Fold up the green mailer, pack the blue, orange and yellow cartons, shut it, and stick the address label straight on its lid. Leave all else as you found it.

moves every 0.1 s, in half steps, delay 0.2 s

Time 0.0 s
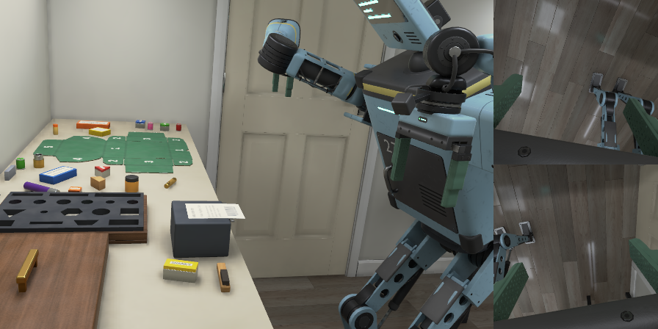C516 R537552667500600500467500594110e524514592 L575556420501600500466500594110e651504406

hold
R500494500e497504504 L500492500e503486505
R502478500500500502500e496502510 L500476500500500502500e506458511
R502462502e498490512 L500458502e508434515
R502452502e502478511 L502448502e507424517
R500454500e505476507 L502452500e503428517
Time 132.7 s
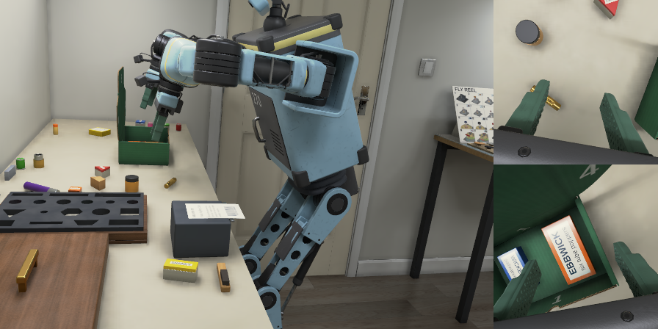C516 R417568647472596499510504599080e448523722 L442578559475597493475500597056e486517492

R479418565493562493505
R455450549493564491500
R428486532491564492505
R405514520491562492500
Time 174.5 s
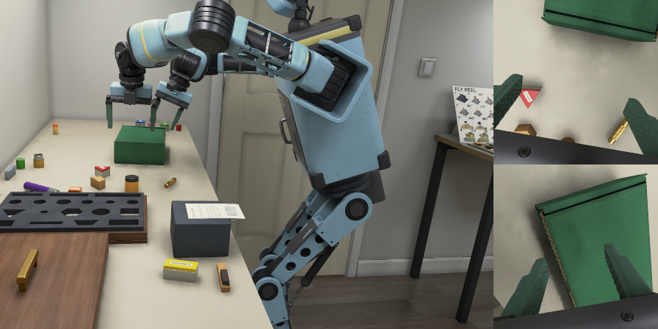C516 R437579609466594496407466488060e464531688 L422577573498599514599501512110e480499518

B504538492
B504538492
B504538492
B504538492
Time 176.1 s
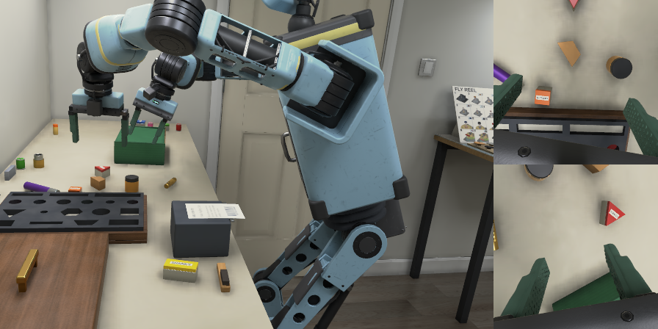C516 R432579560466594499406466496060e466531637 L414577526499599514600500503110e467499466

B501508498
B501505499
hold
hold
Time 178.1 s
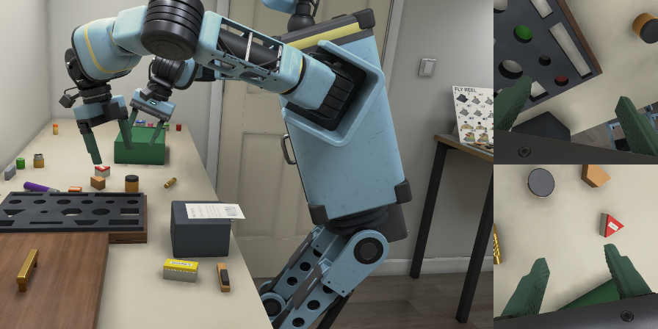C516 R431579556466594499406466497060e466531631 L431577501530595501543486589091e468500452

L532502469483442479496
L534496467481444479500e514512468
L537500464479444478497e517524458
L542500456471448477500e516512468
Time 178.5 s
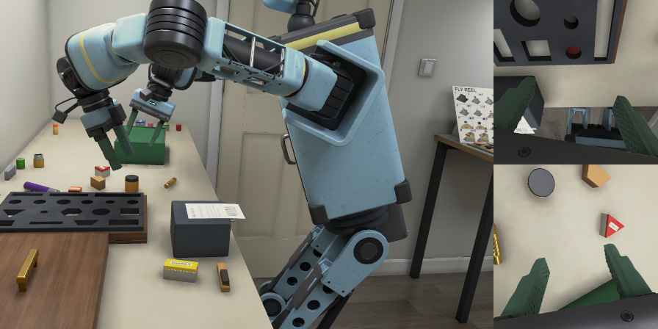C516 R431579556466594499406466497060e466531631 L439577494544590505499495600084e471503445

L544498455464454476496e511500482
L543498459460456475500e509512481
L537498462460456475496
L535496461462456475500
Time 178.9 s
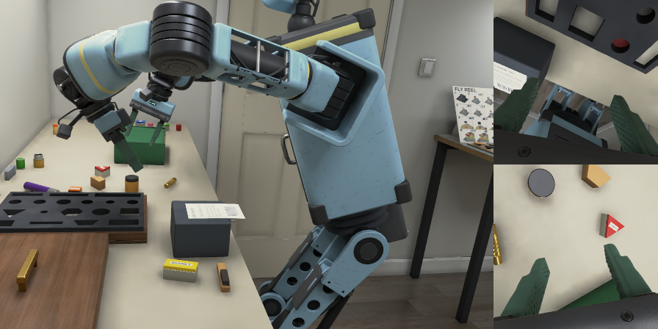C516 R431580556466594499406466497060e466531631 L448577485557582504462521590077e474506438

L539502460462456475497
L537502462462456475500e514516476
L535504461460456475496
L535508461460454475500e515524474
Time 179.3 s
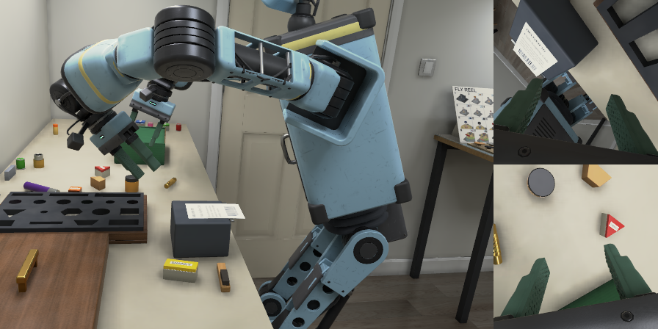C516 R431579556466594499406466497060e466531631 L456577476570571503443554562070e476507434

L533508463462456475494e519524471
L532510465464458476500e519522473
L530508467463458478500e523524469
L525508472469464481500e523520473
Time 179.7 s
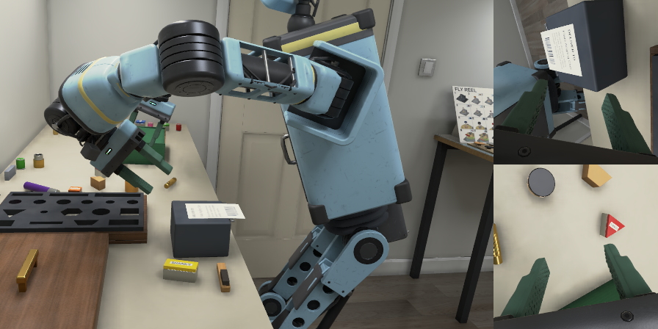C516 R431579556466594499406466497060e466532631 L464578468581558509441578522060e480513428

L518506477476474484500
L510504488487486492500
hold
L500500500500500500500
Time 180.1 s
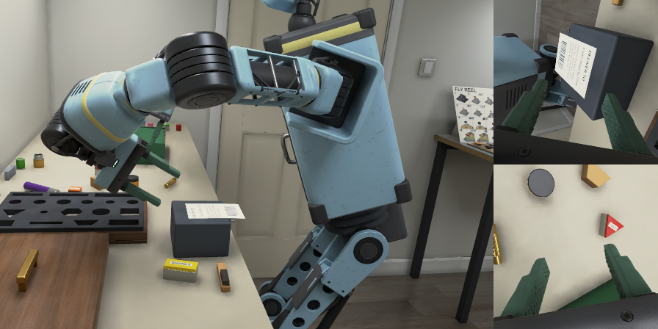C516 R431579555466594499406466497060e466531631 L469580462585550518451587491060e484516423

hold
L502500500
L510506500
L522512500e515512484
L533518499500498500500e524522476
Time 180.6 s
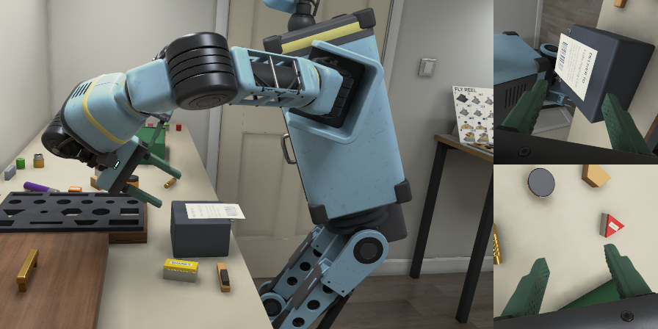C516 R431579556466594499406466497060e466531631 L470580462585550518451587490060e485516423

L538520500e526516476
L540522503e521510481
L541524507
L551530509
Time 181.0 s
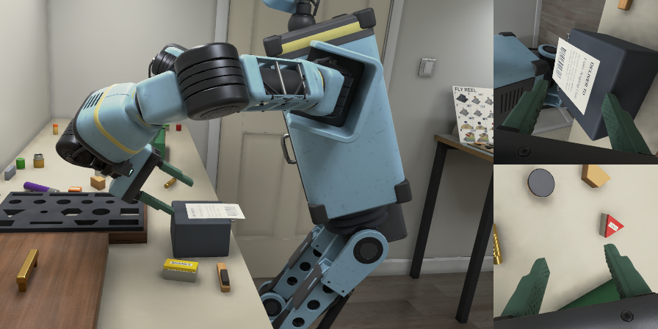C516 R431579555466594499406466497060e466531631 L476583462584551519450586490059e489519418

L559534512501500492460
L549534508501498492460
R502498498 L502498498500500500500
L489484496500502502519
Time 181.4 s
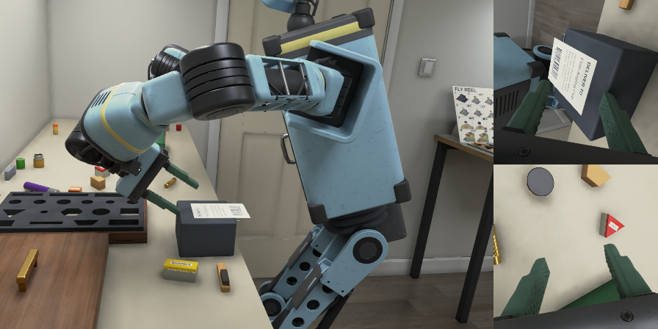C516 R431580556466594499406466497060e466531631 L479585463583553518448585489045e491519416

hold
hold
R498502500
hold
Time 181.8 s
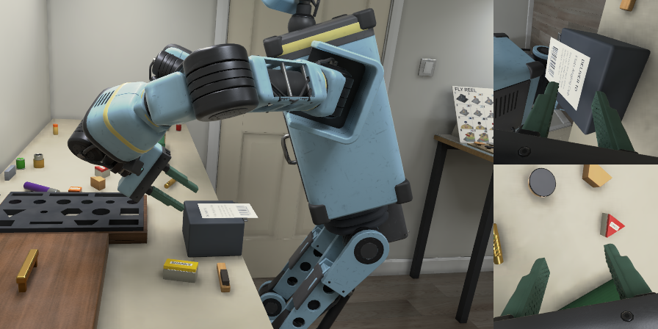C516 R432579556466594499406466497060e466531631 L479584463582554517447584489044e492519416

L498494498502502500460
L494480497504506503460
L492464497507514507460
L496456497512526514466
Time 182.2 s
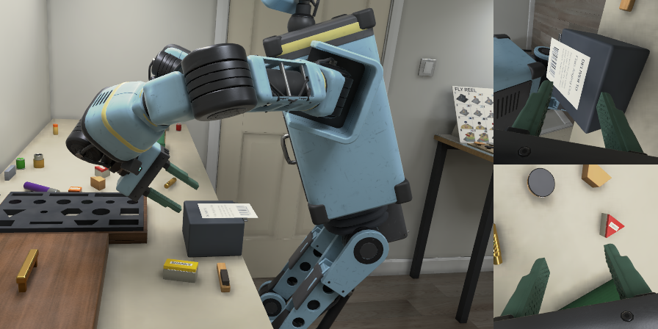C516 R431579556466594499406466497060e466531631 L479583462583554517447584490041e492519416

L501452496517538521500
L505454495520546524500
L505460497520546524500e518476491
L504468499515536519500e515480492
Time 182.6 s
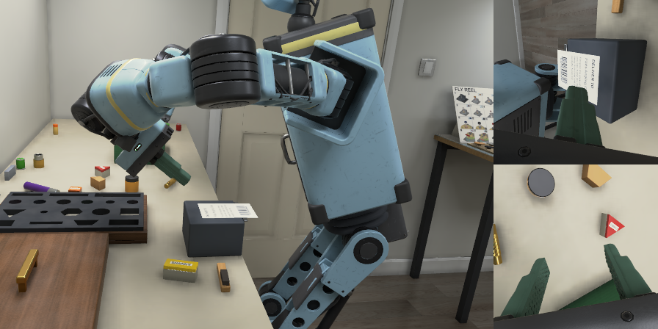C516 R431579556466594499406466497060e466531631 L478573462578563505437577512000e494515415

L504476499510524514500e513486494
L502488498505512507500
hold
hold
